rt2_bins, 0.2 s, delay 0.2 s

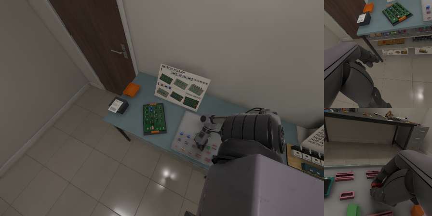R 0 -352 22, -34 33 -88, 49 86 14, 0, tips 18 44 123, 21 59 127, 5 40 119, -12 43 56, -28 40 51. L 346 280 370, -23 8 -97, -55 81 20, 96, tips 15 12 123, 26 -105 124, 5 -106 125, -16 -106 122, -40 -102 103. Base. Head -64 60. Camera 189 -60 936, 22 -45 -87, -90 -44 0

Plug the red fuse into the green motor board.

0 128 128 128 128 128 128 254 127 127 128 128 128 128 128 128 128 128 128 128 128 128 128 128 128 128 128 128 128 0 128 128 128 128 128 128 128 128 128 128 128 128 128 128 128 128 128 128 128 128
